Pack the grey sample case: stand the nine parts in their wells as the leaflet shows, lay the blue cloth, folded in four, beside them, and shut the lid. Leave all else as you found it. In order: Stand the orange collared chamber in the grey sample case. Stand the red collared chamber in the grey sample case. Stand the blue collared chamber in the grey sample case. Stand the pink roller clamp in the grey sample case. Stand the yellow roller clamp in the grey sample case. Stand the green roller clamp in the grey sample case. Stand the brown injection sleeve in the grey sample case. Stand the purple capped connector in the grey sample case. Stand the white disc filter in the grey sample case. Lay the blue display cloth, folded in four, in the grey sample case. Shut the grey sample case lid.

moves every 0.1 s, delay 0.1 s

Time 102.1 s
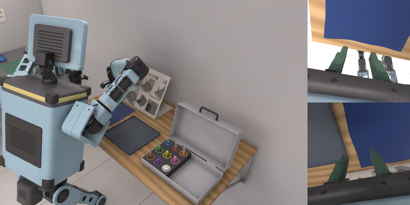C533 R440717586500600500428500570047e479631526 L381717581500600500572500430047e313650614

B501503502
hold
hold
hold
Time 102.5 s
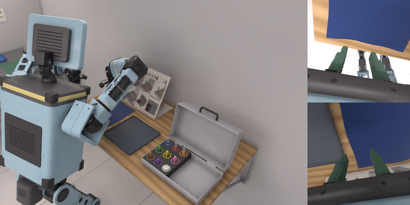C533 R439717587500600500428500569047e477631529 L380717582500600500572500431047e311650614

hold
R499505509500500500503 L502506499500500500503
R497511519 L505513498
R495518530 L509520498
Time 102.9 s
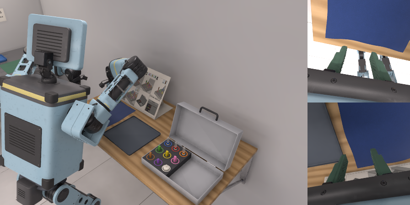C533 R438719590500600500428500569050e477632530 L381719581500600500572500431050e312650615

R494523539500499500500 L512526496
R493527544 L514532495
R492528547 L514534495500499500500
R492527546 L512530495e519515501
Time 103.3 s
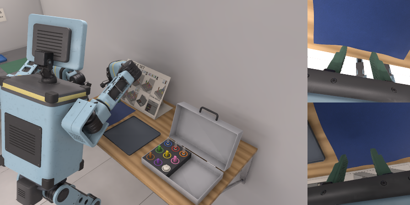C533 R436729607500600499428501569050e469643542 L386731580499600500572500431050e319657616

R493526543501499500500 L508525496
R495524531 L505520498
R497522519 L502518499
R499521510 L501516499
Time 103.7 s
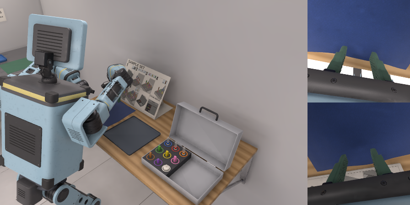C533 R433740623500600499427501568050e456660553 L389742579500600500573500432050e326663616

R499519503 L501514499
R500511501 L500508500
R500503500501500500500
R500500500
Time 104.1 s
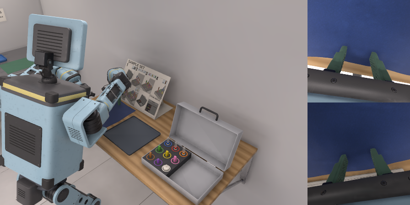C533 R433747625500600499427500568050e453666555 L390747578500600500573500432050e327667616

hold
hold
R500501500 L500501500
R500502500 L500502500
R500503500 L500503500
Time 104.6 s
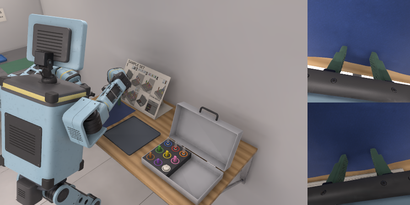C533 R433747625500600500427500568050e453666555 L390747578500600500573500432050e327667616

R500503500 L500503500
R500504500 L500502500
R500504500 L500502500
R500503500 L500503500
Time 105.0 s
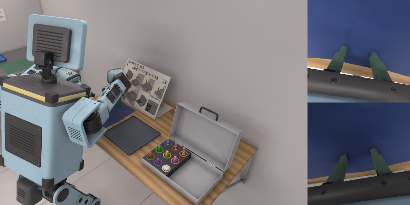C533 R433749625500600500427500568050e453667555 L390748578500600500573500432050e327668616

R500503500 L500503500
R500503500 L500503500
R500503500 L500503499
R500503500 L500503499
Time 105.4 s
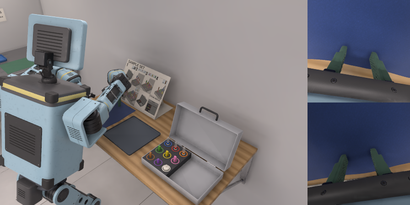C533 R433750625500600500427500568050e453668555 L389750578500600500573500432050e328669616

R500504500 L500503500
L500503501
R500503500 L500503501
hold
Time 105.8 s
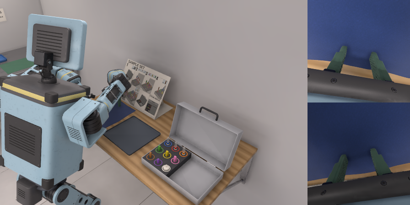C533 R433750625500600500427500569050e453668555 L389750578500600500573500432050e328669616

hold
R500503500500500500490 L500503501501500500490
R500503500500500500490 L500503501501500500490
R500503500500500500490 L500503501500500501490
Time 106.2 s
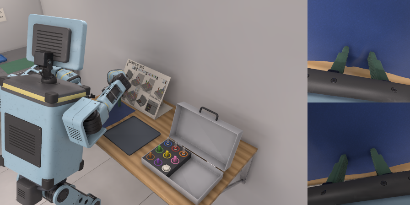C533 R433750625500600500427500568044e453668555 L390750578501600500573499431040e327669616

R500503500500500500490 L500503501500500501490
R500503500499500500490 L499503501500500501490
R500503500499500500490 L499503501500500501490
R500503500500500500490 L499503501501500500490
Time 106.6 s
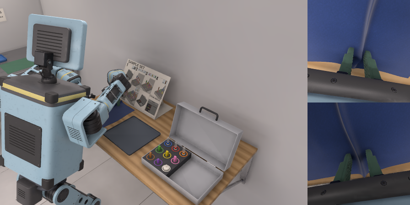C533 R433750625500600500427500569024e452668555 L390750578500600499573499431021e328669616

R500503500500500500490 L499503501501500500490
R500503500500500500490 L499503501500499501493
R500503500500500500493 L499503501500499501494
R500503500500500500494
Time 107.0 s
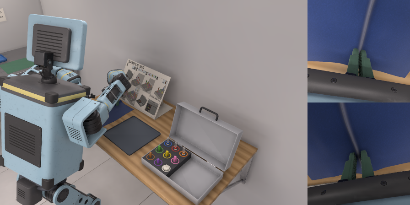C533 R433750625500600500427500569005e452668555 L390750578500600500573500432003e328669616

hold
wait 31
R501503500499500500495
hold
hold
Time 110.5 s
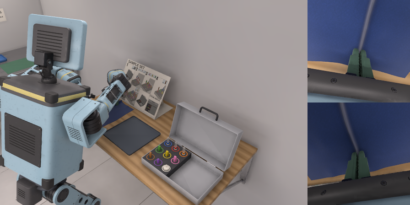C533 R433750625500600500427500569002e452668555 L390750578500600500573500432003e328669616

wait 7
R499493501 L499493502
R498481502 L497481503
R496465504 L496465505
R494455505 L495455506e487471498
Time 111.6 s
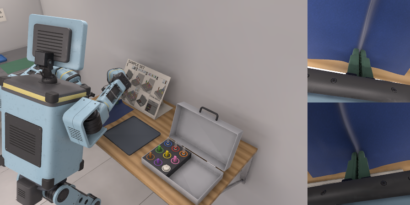C533 R432746625500600500427500569002e452666555 L389746579500600500573500432002e326667617

R491451508 L492451508e482468497
R489452511 L489451511
R487453512 L487453512
R489457511 L489458510500500501500
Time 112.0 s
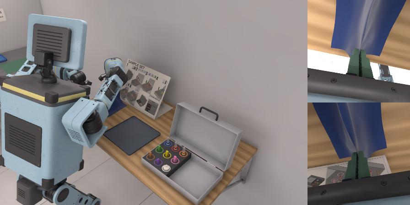C533 R429725628500600500427500569002e448657555 L386725583500600500573500432002e317654616

R503478498501500501500 L502478498502500502500
R518501484503500503500 L517501485503500503500
R527515477504500504500 L526514478503500504500
R527519476503500504500 L527518477503500504500e549500493
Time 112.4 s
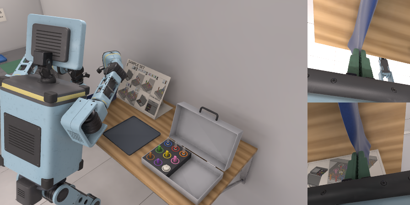C533 R428714629499600501427499568002e451651553 L384714583499600502573502432002e319648614

R522521477502500504500 L523521478503500504500e548503491
R520523478503500504500 L521523479503500503500e546507489
R521525479503500504500 L521525480504500503500
R523524480503500504500e528503481 L522524480504500503500
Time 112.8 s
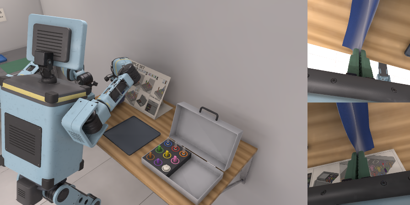C533 R440724618492599507427490568002e469649544 L397724572492599507573511432002e340650611

R521524481503500503500 L520523481503500503500
R517521483503500503500 L517521483502500502500
R516520484502500502500 L516520485502500502500
R517520484502500502500 L517520485502501502500
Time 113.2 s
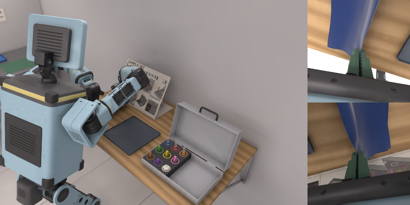C533 R449734610487598512428483567002e481651536 L406734563487598512572518433002e357655604

R517520484502500503500 L517520484502500502500
R516519484502500503500 L516519485502500502500
R515517486502500502500 L515517486502500501500
R512515488502500502500 L513515488502500501500
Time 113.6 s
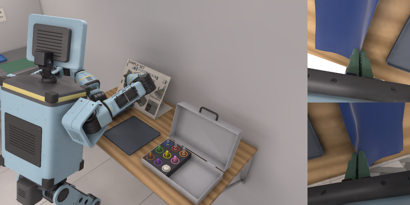C533 R456743603484598515429478567002e489655530 L413743557483597515571523433002e369662597

R507509493e509509491 L507509493
R503503497 L502503498
hold
hold
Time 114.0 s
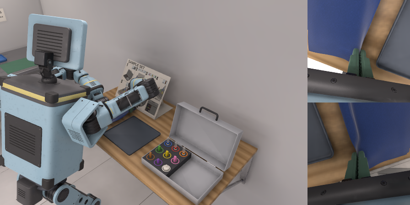C533 R460747599482597517429475566002e492658526 L417747553482597517571525434002e374665592

hold
R500500500500500500528 L500500499500500500527
hold
L500500500
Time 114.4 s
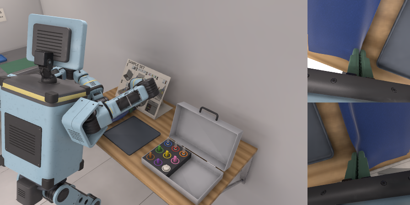C533 R460747599482597517429476566002e492658526 L417747553482597517571524434008e374665593

hold
L501499500
L502491499
L503481497
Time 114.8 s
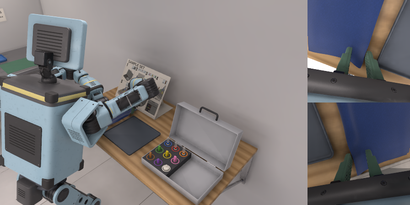C533 R460747599482597517429476566030e492658526 L417747553482597517571524434029e374665592

L505471496500499500500
L506465498500497499500
R502492499 L504467511500486495500
R504482497 L501473526499473491500
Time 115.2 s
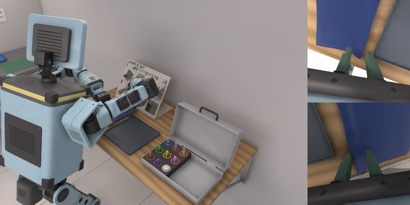C533 R460747599482597517429476566030e492658526 L419735552483597516573524435029e373658592

R504471496499501500500 L499481536498466490500
R503465494499503500500 L499488539497464490500
R496467489497514501500 L499493540496464491500e465496522
R488474484493527503500 L498496540496464492500
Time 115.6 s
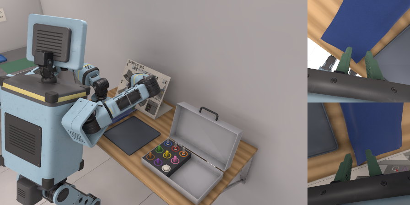C533 R461735597483597517431476568030e494652521 L419726566491599507597510476029e360654602

R481482483492533504500e499486494 L497498540495464493500
R478489482492535504500 L497500540494464494500
R478493482492536503500 L498503538493466495500
R478494482492536503500e495488500 L499506534493469496500
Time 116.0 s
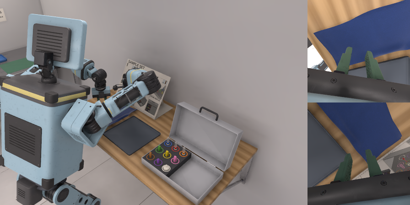C533 R454727590485598514470482594030e494644518 L418725584501600497595500531029e345655610

R477498481492536503500e497495501 L499512524495477497500
R478500482492536502500e493489503 L499516513497486498500
R480502484493534502500 L500511506
R482505486494531502500 L500504502500498500500
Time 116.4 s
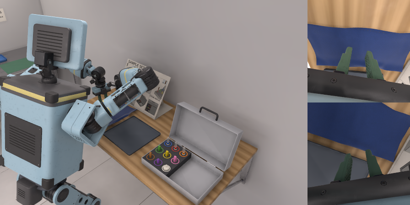C533 R444725582487599510525493597030e491639519 L418729595509599490578500563029e338660613

R487511489496523501500
R492515493497515501500
R496511497 L500500500
R499504499499502500500
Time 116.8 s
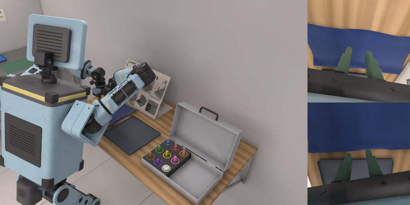C533 R438729577489599508558500582030e487636522 L417731596509599490576500565029e338660613

hold
hold
R500507501501500500530 L501507500500501500530
R501515502 L503515501
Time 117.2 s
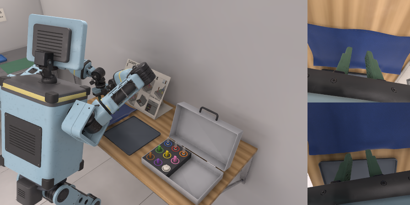C533 R438731577489599508559500581030e487636523 L417730596509599490576500564029e338660613

R502522503e495507511 L505523501
R502525504e489503515 L505526501
R501524502e488500514 L503525500
R501520501e489500512 L501521500
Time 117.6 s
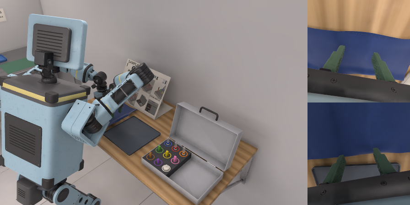C533 R438739578489599508559500581060e484639527 L419739596509599490577500564059e341665613

R501517500e490501511 L500518500
R500515500e490500510 L500515500
R500509500e494500506 L500508500
Re498500502 L500503500
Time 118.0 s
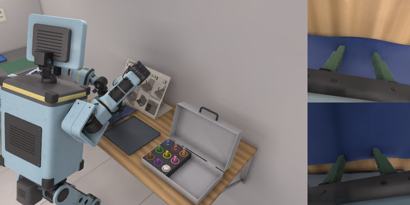C533 R438748578489599508559500581060e479639532 L420748596509599490577500564059e342670613

hold
hold
hold
R500501500 L500501500
R500502500 L500503500
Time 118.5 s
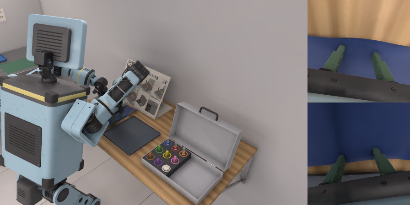C533 R439748578489599508559500581060e479639532 L420749596509599490577500564059e342670613

R500503500 L500504499
R500503500 L501503499
R499502500 L501503499
R499502501 L500504500
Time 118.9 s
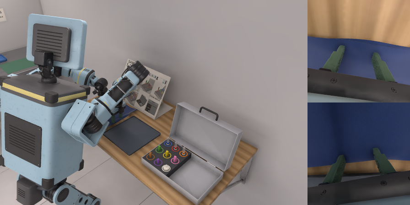C533 R438749578489599508559500581060e479639533 L420750596509599490577500564059e342671613

R500503501 L500503500
hold
R500503500
hold
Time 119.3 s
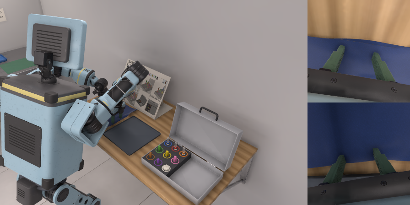C533 R438750578489599509559499581060e478640533 L420750596509599490577500564059e342671613

hold
R500502500
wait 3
R500502500499500501490e497498502 L500504500499500500490
R500502500499500501490e497498502 L500504500499500500490
R500502500500500500490e499501501 L499503500500500500490
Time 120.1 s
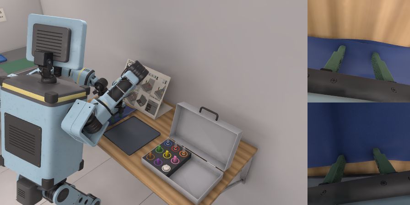C533 R438750578489599508559500581055e478639534 L420750596509599490577500564050e342671613

R500502499500500500490e501502501 L499504500500500500490
R500502499499500500490e501502501 L500504500500500500490
R500502500499500500490e500502501 L500503500500500500490
R500502500499500501490e500501501 L500504500500500500490
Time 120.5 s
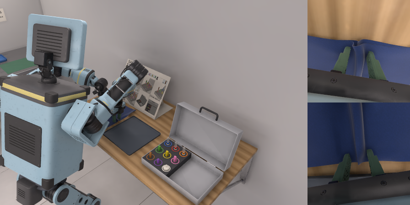C533 R438750578489599509559499581035e477639534 L420750596509599490577500564036e342671613

R500502499500500501490e501501500 L500504500500500500490
R500502499500500500490 L499504500500500501490
R500502499499500500490 L499504500500500501490
R500502499499500500492 L500504501500500500491
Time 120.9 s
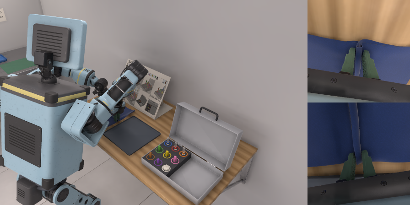C533 R438750579489599509559499581016e477639534 L420750596509599490577500564017e343671613

R500502499500500500494 L500503501500500500494
L499503501500500500495
hold
R501502499499500500500
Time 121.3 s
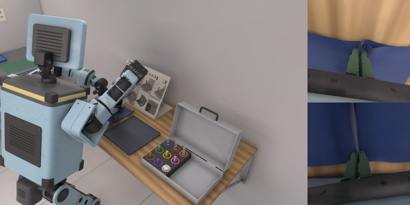C533 R438750579489599509559499581005e477638534 L420750596509599490577500564004e343671613

R501502499499500500490
hold
hold
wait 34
R500492500 L500493500
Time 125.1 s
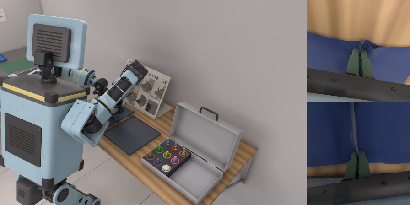C533 R438750579489599509559500581003e477639534 L420750596509599490577500564004e342671613

R499480501499500501500 L501481499499500500500
R500465502 L502464499
R500455501 L500454499
R499448501 L500448500
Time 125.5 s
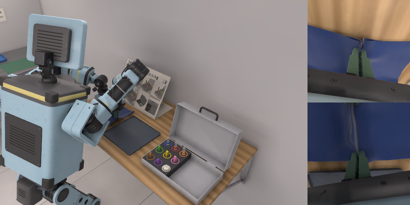C533 R438741579488599508559501581003e479635530 L420741596509599489577500564004e341667613

R499447500 L500447500
R499447499499497500500 L498447497500497501500
R497449497499493500500 L494448492500493501500
R494451494500488500500 L488452485500488500500
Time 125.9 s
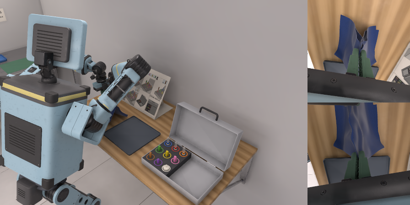C533 R438717579488599508558501582003e481625519 L420717595509599489576500565004e339655612

R491454492500484500500e506494484 L484456480500484500500e484468495
R490459491500482500500e508501489 L483460478500482500500e484468493
R491465491500482501500 L483464479500482500500
R493473493499486501500 L487472483500486501500e488476492
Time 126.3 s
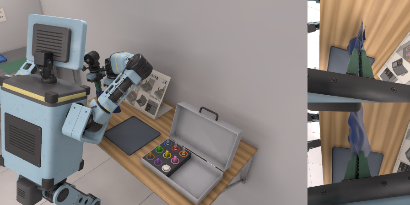C533 R434696575487599505538500593003e484621512 L414697587512599492559500581004e332641610

R495481495499490500500 L491480488499490501500e491469486
R498490498500495500500 L495490494499495500500e494474487
Le497492496
hold
